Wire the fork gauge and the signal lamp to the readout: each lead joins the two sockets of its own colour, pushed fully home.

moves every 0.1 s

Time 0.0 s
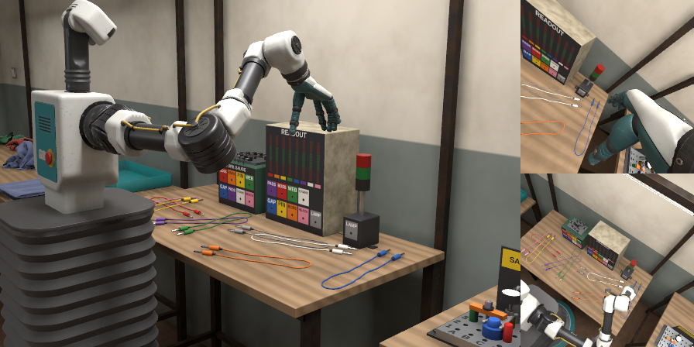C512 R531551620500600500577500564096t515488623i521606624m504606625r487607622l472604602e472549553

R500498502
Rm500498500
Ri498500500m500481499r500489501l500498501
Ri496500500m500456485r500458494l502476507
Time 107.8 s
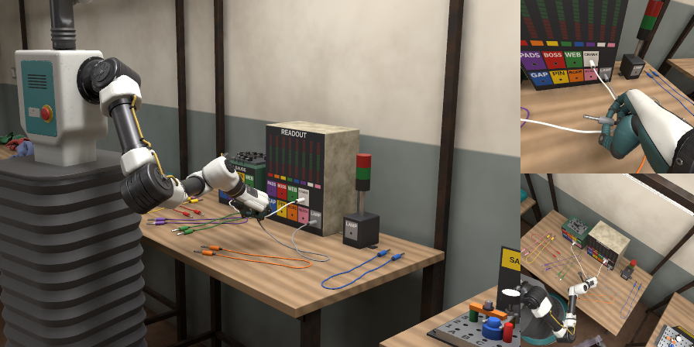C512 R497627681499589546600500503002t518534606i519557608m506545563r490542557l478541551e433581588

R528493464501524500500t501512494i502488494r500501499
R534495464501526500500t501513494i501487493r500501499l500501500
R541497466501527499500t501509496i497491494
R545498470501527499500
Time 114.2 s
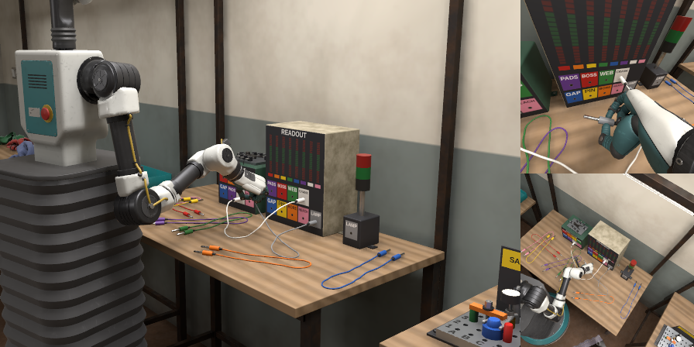C512 R494621710498587549600500505002t518534606i519557608m507545563r490543555l478541551e419604628

R511485469499517500500
R515489465499520500500
R515490467499519500500t501510495i502490494
R512491472499516500500t501512494i502488493
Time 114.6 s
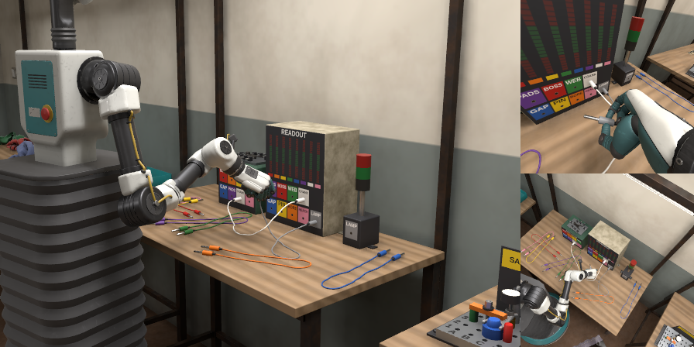C512 R501616695512588547597500476002t518534606i518557608m507545563r490543555l478541551e424601619

R510492477499514500500t501514493i503487492
R507494483499510500500t501509496i502491495
R504495490499507500500t501508496
R502497496
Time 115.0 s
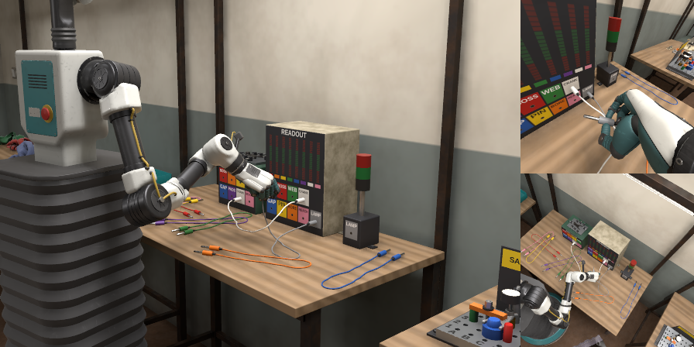C512 R504614688518588544593500463002t518534606i519557608m507545563r490543555l478541551e428598614

R500498500499501500500
R499499501
R499499501
R501499499500501500500
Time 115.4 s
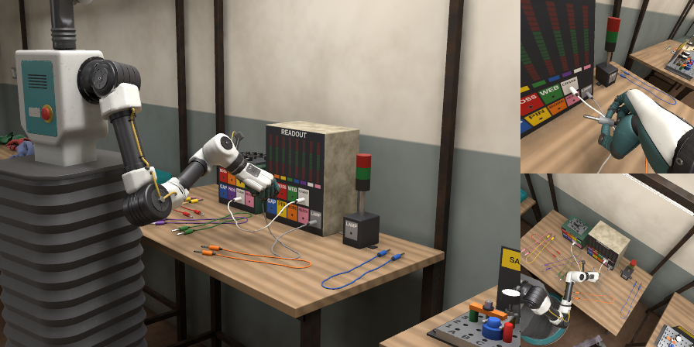C512 R504614688518588544593500463002t518534606i519557608m507545563r490543555l478541551e428598614

R507501493500503500500
R514502486500506500500
R522503479501509499500
R526504474501511499500
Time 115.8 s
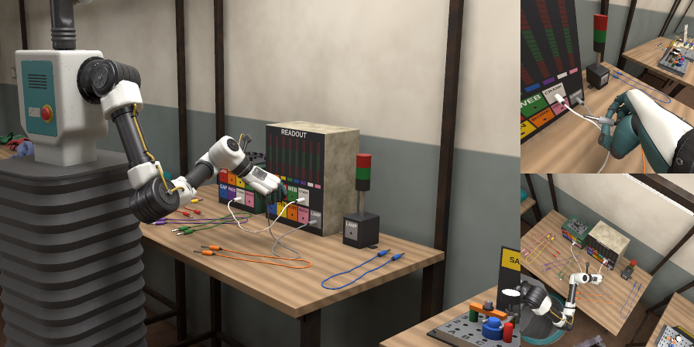C512 R510615682522588543590500456002t518534606i519557608m507545563r490543555l478541551e434594608

R528504472501512499500
R528504471501512499500
R529505472501512499500
R529507474501512500500
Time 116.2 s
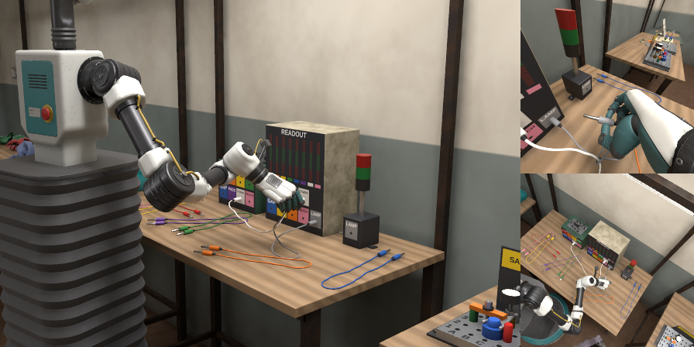C512 R525618668530587540579500439002t519534606i519557608m507545563r490543555l478541551e445582598

R530510477500511500500
R532513479499509500500
R533515481499508500500
R533516483500508500500t500509496
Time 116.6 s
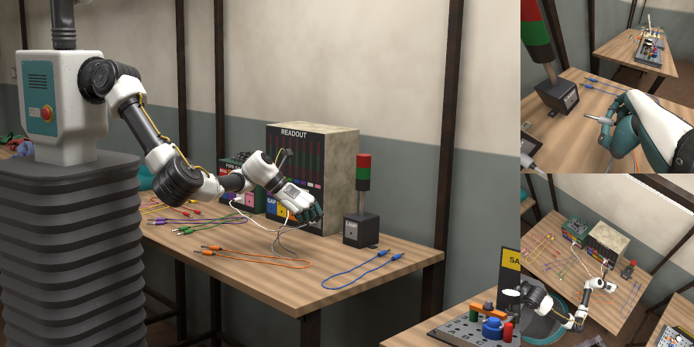C512 R539625659535587535571500429002t519534606i519557608m507545563r490543555l478541551e450580599

R532519486500508500500t500511495i502489494
R530521492499507500500t500513494i502487493
R526525502t500514492i501486491
R522527511499502499500t501516491i501485490
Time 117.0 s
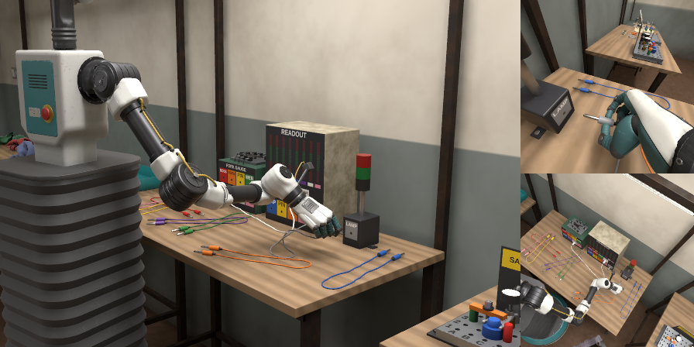C512 R551635657537587532565501424002t519534606i520556608m507545563r490543555l478541551e451586611

R517524515t501518490i502484489
R514518515
R511509511
R508503508t500513494i502488493
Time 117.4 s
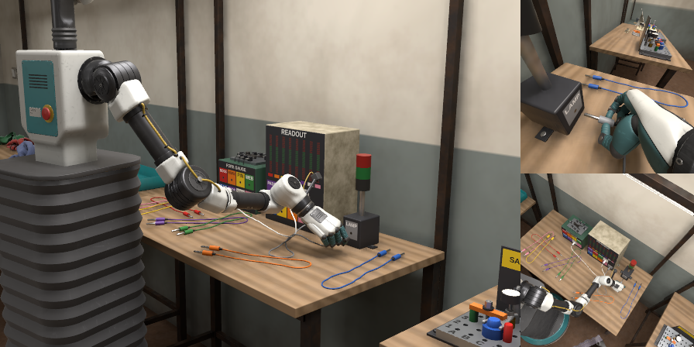C512 R557642662538587531564500423001t519534606i519556608m507545563r490543555l478541551e452590626

R504500505t500508497i501492496m500501499l500501500
Rt500508496
hold
hold
hold
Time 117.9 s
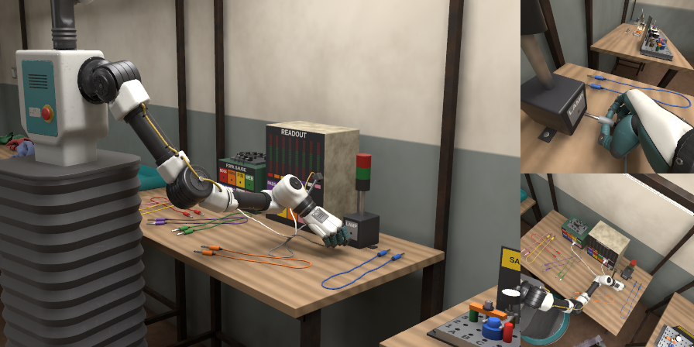C512 R558642663538587531564500423003t519533607i518557608m507546562r490543555l478542551e453590629

hold
hold
hold
R499497499
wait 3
R501498502
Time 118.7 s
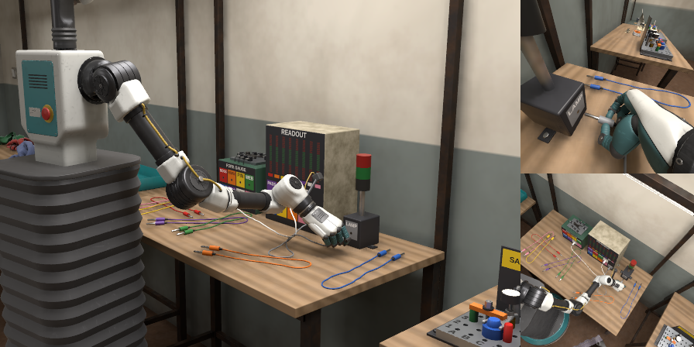C512 R558642663538587531564500423003t519533607i518557608m507546562r490543555l478542551e453590628

R502498503
R503497504501499500500
R503498504
R504498504500500500500
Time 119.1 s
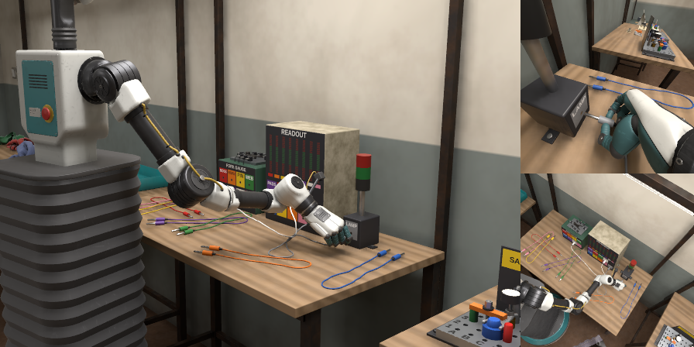C512 R560642664538587532565500424003t519533607i518557608m507546562r490543555l478542551e454590630

R503497504
R501495503
R499494503t499510495i502490494m500499501
R499494503t500512494i503488493
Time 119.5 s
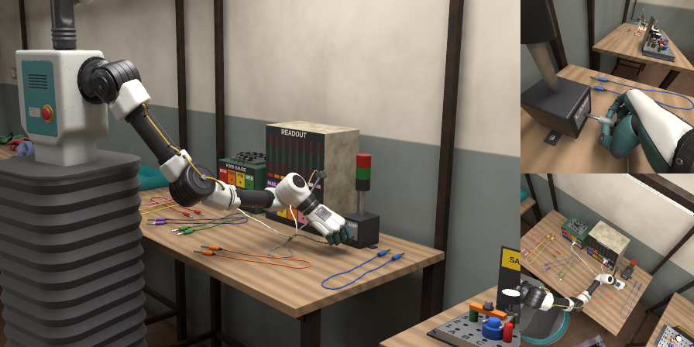C512 R560641665538587532564500423002t519534606i518557608m507546562r490543555l478542551e454589631

R499494503
R498494503t500508496i502492495
R499495503t500509496i502491495
R501497503t499511495i502489494
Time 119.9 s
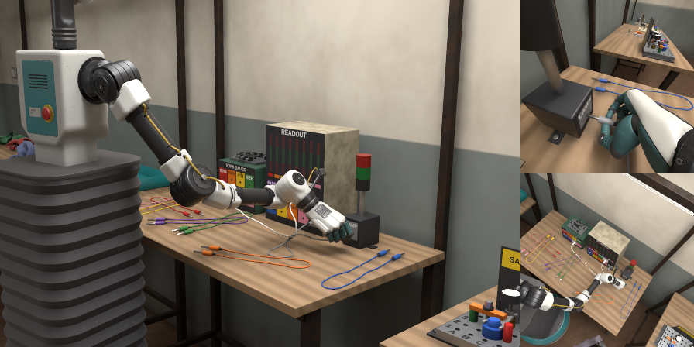C512 R560639666538587532564500423002t519533607i519557608m507545563r490543555l478542551e455589632

R502498503t499513493i502488492
R501498503t500515492i503486491
Rt501516491i503485490
Rt501517490i502483489
